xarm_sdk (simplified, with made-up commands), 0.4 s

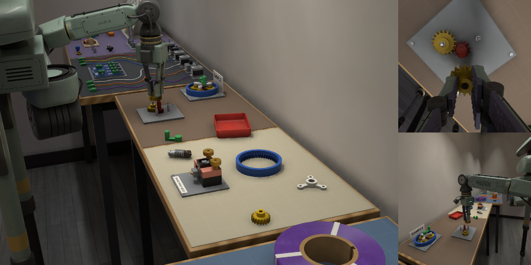R 532 291 95, 0 0 -100, 78 -62 0, 16. Base. Camera 248 -1211 592, 25 89 -39, 96 -29 -4
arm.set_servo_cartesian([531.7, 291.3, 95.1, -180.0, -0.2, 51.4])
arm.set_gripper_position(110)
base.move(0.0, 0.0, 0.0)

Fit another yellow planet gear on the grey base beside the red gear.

arm.set_servo_cartesian([532.2, 291.1, 85.0, -180.0, -0.1, 51.4])
arm.set_gripper_position(65)
base.move(-0.2, -0.1, 0.0)
